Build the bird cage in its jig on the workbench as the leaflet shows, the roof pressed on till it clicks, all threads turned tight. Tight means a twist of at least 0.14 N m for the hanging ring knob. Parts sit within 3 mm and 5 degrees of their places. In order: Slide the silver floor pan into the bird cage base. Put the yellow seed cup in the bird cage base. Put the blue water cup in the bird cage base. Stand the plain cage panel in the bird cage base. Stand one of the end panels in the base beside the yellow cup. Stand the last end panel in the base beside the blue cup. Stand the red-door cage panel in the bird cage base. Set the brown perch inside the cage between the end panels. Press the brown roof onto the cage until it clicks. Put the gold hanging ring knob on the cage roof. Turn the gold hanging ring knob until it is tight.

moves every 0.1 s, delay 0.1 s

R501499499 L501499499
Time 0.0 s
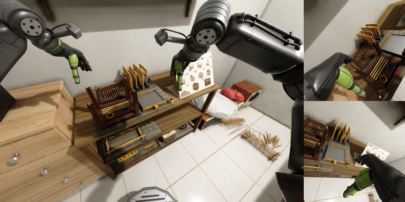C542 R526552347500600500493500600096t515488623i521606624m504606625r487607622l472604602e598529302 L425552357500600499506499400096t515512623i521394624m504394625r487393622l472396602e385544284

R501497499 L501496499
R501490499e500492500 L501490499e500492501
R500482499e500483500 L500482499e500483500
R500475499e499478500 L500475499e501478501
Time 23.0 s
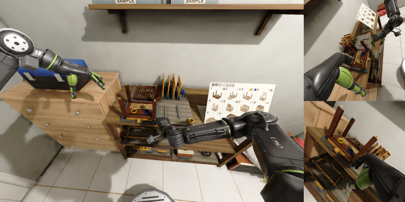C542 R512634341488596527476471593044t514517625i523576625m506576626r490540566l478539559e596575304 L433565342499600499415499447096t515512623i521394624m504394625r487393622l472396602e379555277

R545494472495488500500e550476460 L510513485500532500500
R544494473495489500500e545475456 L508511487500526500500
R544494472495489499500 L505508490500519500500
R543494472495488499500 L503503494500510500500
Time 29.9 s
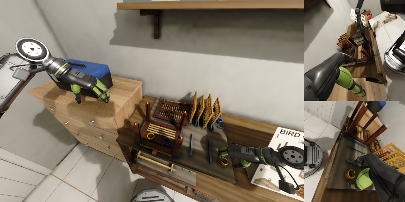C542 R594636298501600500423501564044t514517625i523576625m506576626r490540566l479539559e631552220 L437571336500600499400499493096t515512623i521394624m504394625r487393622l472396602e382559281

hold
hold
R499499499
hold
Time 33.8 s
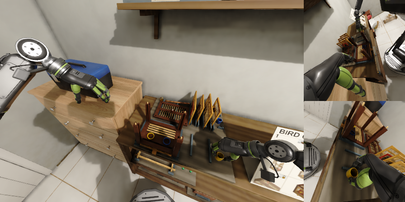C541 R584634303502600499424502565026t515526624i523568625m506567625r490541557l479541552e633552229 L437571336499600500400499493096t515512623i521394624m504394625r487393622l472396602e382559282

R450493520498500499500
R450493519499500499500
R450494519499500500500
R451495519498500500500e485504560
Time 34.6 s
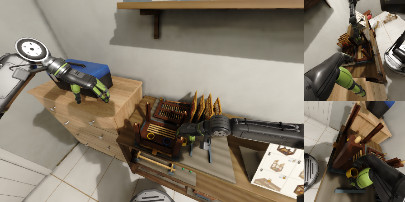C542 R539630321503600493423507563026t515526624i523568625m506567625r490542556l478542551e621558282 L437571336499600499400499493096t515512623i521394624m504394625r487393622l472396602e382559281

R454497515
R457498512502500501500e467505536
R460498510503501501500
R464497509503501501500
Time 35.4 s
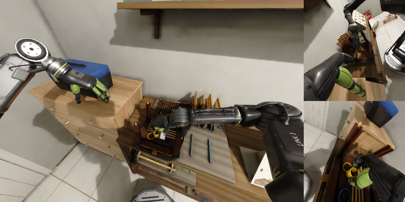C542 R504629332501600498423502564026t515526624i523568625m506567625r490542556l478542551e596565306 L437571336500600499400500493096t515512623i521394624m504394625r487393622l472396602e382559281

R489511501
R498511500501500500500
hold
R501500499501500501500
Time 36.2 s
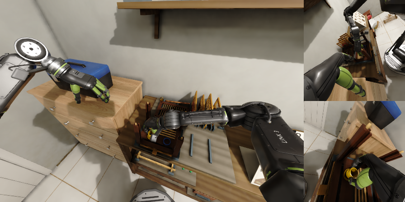C542 R499633333501600500424500564026t515526624i523568625m506567625r490542556l478542551e593567308 L437571336500600499400500493096t515512623i521394624m504394625r487393622l472396602e382559281

hold
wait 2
R502499499
hold
hold
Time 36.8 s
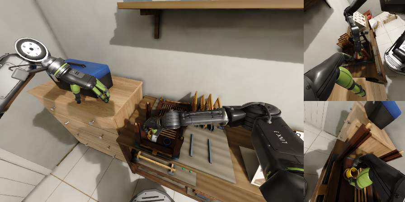C542 R500633333501600500424500564026t515526624i523568625m506567625r490542556l478542551e593567307 L437571336500600499400500493096t515512623i521394624m504394625r487393622l472396602e382559281

hold
R501501500499501500500
R501503501
R500505501499500500500
R500506500499500501500
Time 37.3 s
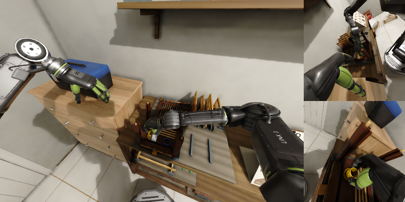C542 R500634334501600499424501565026t515526624i523568625m506567625r490542556l478542551e593568307 L437571336500600499400500493096t515512623i521394624m504394625r487393622l472396602e382559281

R501506499499500501500
R502506500
R502506500
hold
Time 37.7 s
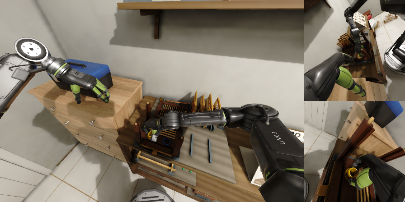C542 R499636334499600498424501565026t515525624i524567625m506566624r490542556l478542551e593569308 L437571336500600500400500493096t515512623i521394624m504394625r487393622l472396602e382559281

hold
Rt500512497i499496499m500496499r500501500
Rt500504499i500499500m500499500
Rt500499500i500501500m500501500r500499500
Rt500497500i500503500m500503500r500499500
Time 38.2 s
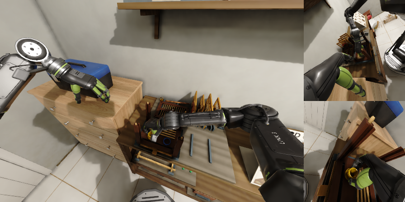C542 R500637334499600498424501565028t515524624i524568625m506566625r490543556l478542551e593569308 L437571336500600499400500493096t515512623i521394624m504394625r487393622l472396602e382559281

Rt500495500i500505500m500505500
Rt500493500i500508501m500510501r500499504l500499504
Rt500495500i500506500m500511501l500499503
Rt500498500i500503500m501509501r500499507l501498505
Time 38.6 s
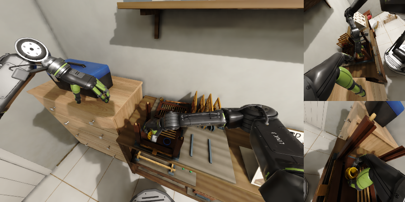C542 R500637334500600498424501565040t515518624i524574625m506573625r490541558l478541553e593570307 L437571336500600499400500493096t515512623i521394624m504394625r487393622l472396602e382559281

Rm500502500l500500503
Rm500499500r500500504l500500503
Rm500498500r500500502l500500502
Rr500500502
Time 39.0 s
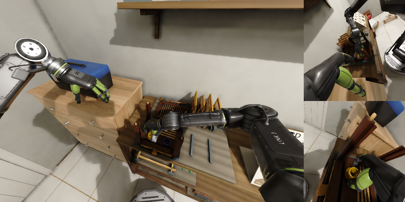C542 R500637334500600498424501565044t515517624i524576625m506577625r490540565l478540558e593570307 L437571336500600499400500493096t515512623i521394624m504394625r487393622l472396602e382559281

Rl500500501
Rl500500501
hold
R501497499
R501487498
R502476499l501499501
R510468501500501501500
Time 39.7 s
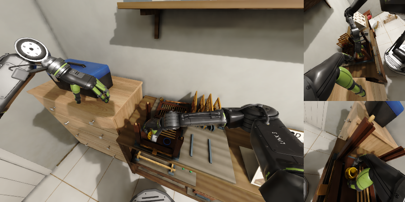C542 R500635334500600498424501565044t515517624i524576625m506577625r490540566l478540559e593568307 L437571336500600499400500493096t515512623i521394624m504394625r487393622l472396602e382559281

R521463503
R530461506500502501500e527472486
R536462508500502501500
R539462508500503501500
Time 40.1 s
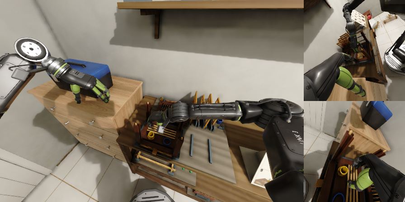C542 R508620335499600499425500566044t515517624i524576625m506577625r490540566l479539560e601559304 L437571336500600499400500493096t515512623i521394624m504394625r487393622l472396602e382559281

R539463508500503501500
R541466508500505501500
R543470508500508501500
R546474509501511502500
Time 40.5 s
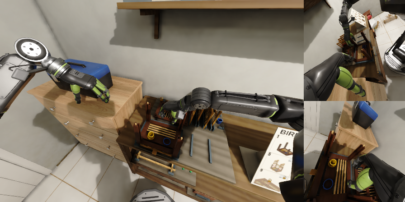C542 R527603339496600499430498571044t515517624i524576625m506577625r490540566l479539560e617550288 L437571336500600499400500493096t515512623i521394624m504394625r487393622l472396602e382559281

R548479508501513502500
R550484508501515501500e521497466
R552488507501518501500e518497466
R552493507502520501500
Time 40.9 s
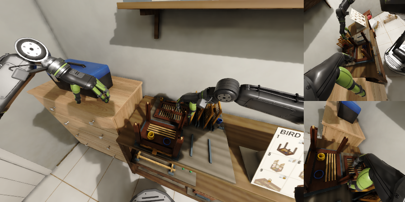C542 R546595343494600502444495583044t515517624i524576625m506577625r490540566l479539560e624549277 L437571336500600499400500493096t515512623i521394624m504394625r487393622l472396602e382559281

R552495507502521501500
R552496507502521501500
R552497506502521501500
R553497506502521501500
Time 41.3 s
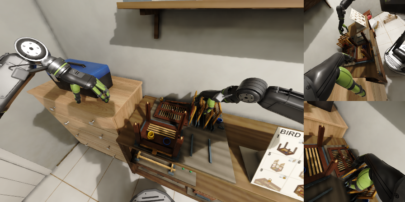C542 R572593347493599507476491597044t515517624i524576625m506577625r490540566l479539560e631551259 L437571336500600499400500493096t515512623i521394624m504394625r487393622l472396602e382559281

R552497507503521500500
R551499507503522500500
R549503508502521500500
R546510509500520500500
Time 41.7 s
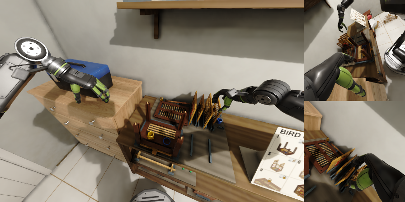C542 R591592350494599512504488599044t515517624i524576625m506577625r490540566l479539560e632552253 L437571336500600499400500493096t515512623i521394624m504394625r487393622l472396602e382559281

R541517510499518500500
R533525511499515500500
R526530511498512500500
R519534511497510500500
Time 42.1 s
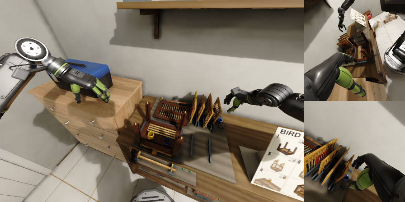C542 R610600354496599513531489595044t515517624i524576625m506577625r490540566l479539560e632553252 L437571336500600499400499493096t515512623i521394624m504394625r487393622l472396602e382559281

R514535510497508500500
R511536510497507501500e496502520
R510535510497506501500e495501521
R510534510497506501500
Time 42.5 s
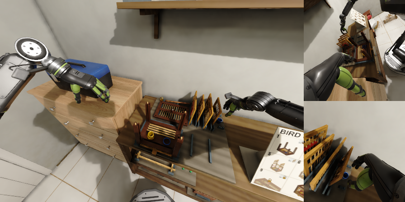C542 R617616359496600508543495590044t515517624i524576625m506577625r490540566l479539560e631554260 L437571336500600499400499493096t515512623i521394624m504394625r487393622l472396602e382559281

R509534509497506501500
R506531505498504501500
R503525502499502500500
R501514500
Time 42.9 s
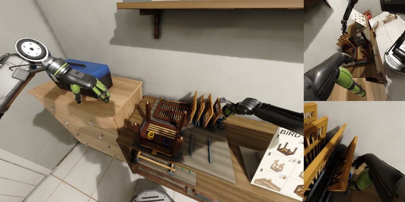C542 R621631363494600504550500587044t515517624i524576625m506577625r490540566l479539560e628557268 L437571336500600499400499493096t515512623i521394624m504394625r487393622l472396602e382559281

hold
R500498499
hold
hold
hold
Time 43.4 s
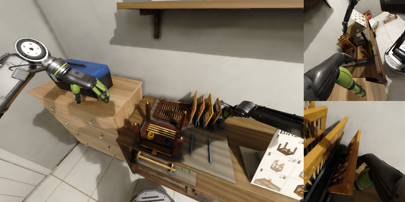C542 R622635363495600503550500586044t515517624i524576625m506577625r490540566l479539560e627558270 L437571336500600499400499493096t515512623i521394624m504394625r487393622l472396602e382559281

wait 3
R498498499
hold
R498498499
hold
hold
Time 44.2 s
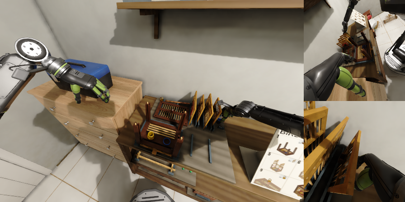C542 R621635363495600503550500586044t515517624i524576625m506577625r490540566l479539560e627558270 L437571336500600499400499493096t515512623i521394624m504394625r487393622l472396602e382559281

R500506499
R500513499
R499517499
R499515500
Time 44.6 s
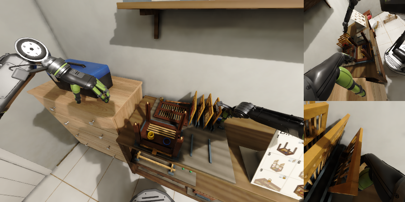C542 R621639363495600503550500586044t515517624i524576625m506577625r490540566l479539560e627559271 L437571336500600499400499493096t515512623i521394624m504394625r487393622l472396602e382559281

R500509499
hold
hold
hold
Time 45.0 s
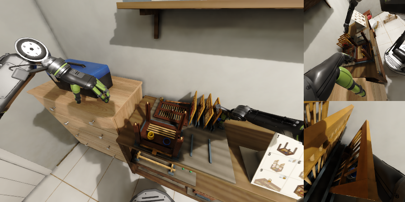C542 R621643363494600503550500586044t515517624i524576625m506577625r490540566l479539560e626560272 L437571336500600499400499493096t515512623i521394624m504394625r487393622l472396602e382559281

Rt500505500i500496500m500495500
hold
Rt500505500i500496500m500495500
Rt500504500i500496500m500495500
Rt500504500i500496500m500495500
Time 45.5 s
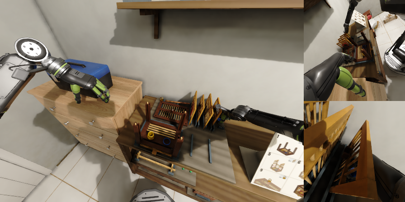C542 R621643363495600503550500586035t515522624i524572625m506572625r490540566l479539560e626560272 L437571336500600499400499493096t515512623i521394624m504394625r487393622l472396602e382559281

Rt500504500i500496500m500495500
Rt500504500i500496500m500495500
Rt500502500i499500500m500499500
Rt501508498i500498499m500498498r500500498l500500499
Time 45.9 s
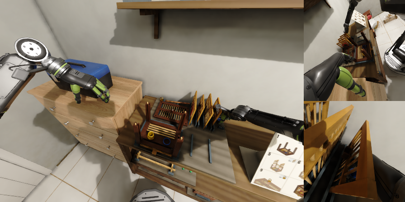C542 R621643363495600503550500586028t515524625i524568625m506567626r490540566l479539560e626560272 L437571336500600499400499493096t515512623i521394624m504394625r487393622l472396602e382559281

Rt501514497i499496499m500495498r500500497l501500497
Rt501514496i500494499m500494498
Rt501514497i499493499m500493498r500500497l501501497
Ri499492498m500492497r500500497l500500497
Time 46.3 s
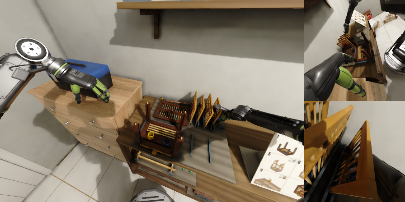C542 R621643363495600503550500586026t515527624i524569625m506568625r490540563l479539557e626560272 L437571336500600499400499493096t515512623i521394624m504394625r487393622l472396602e382559281

hold
Rr500500497l500500498
R499492499
R499481498t501514496m499493498r500501497l500501498
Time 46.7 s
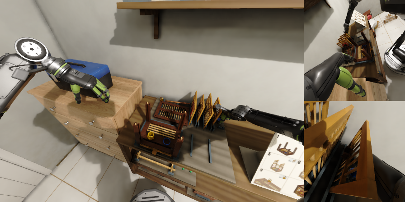C542 R621643363495600503550500586026t515526624i524568625m507567625r490540560l479539554e626560272 L437571336500600499400499493096t515512623i521394624m504394625r487393622l472396602e382559281

R496471491502496500500
R492468478504489500500
R487469465506483500500r499501498l500501499
R484471458508479501500
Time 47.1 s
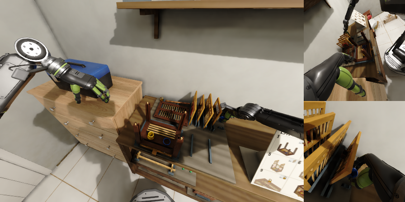C542 R619631357494600507541496591026t515526624i523568625m506567625r490541557l479540552e630557263 L437571336500600499400500493096t515512623i521394624m504394625r487393622l472396602e382559281

R481474456508476502500
R478477458507475502500r500502499l500501499
R473481463506475501500e502495458
R468485468505475501500e500498470
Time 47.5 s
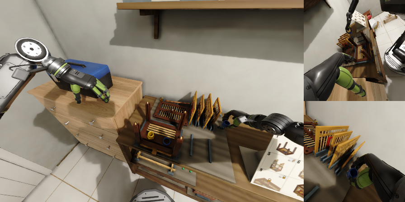C542 R610621340490598515507485599026t515526624i523568625m506567625r490543556l478542551e633553241 L437571336500600499400500493096t515512623i521394624m504394625r487393622l472396602e381559282

R462490473503475500500e499499480
R458494479502475499500
R453500484501474498500
R449503489501474497500
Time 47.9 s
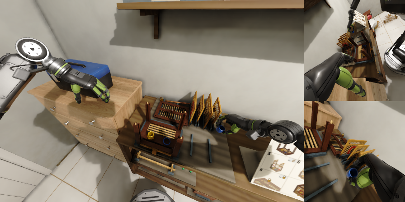C542 R594617330486598515470481594026t515526624i523568625m506567625r490543556l478542551e633552231 L437571336500600499400499493096t515512623i521394624m504394625r487393622l472396602e382559282

R447506492501475496500
R446507493501476496500
R446507493501476496500
R447506493502476496500
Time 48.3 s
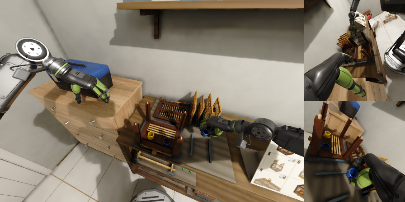C542 R568621326487599511433483573026t515526624i523568625m506567625r490543556l478542551e633554246 L437571336499600499400499493096t515512623i521394624m504394625r487393622l472396602e382559281

R447506493503476496500
R447507493503477496500
R449506494501476496500e485507550
R453506497499476496500e479506553
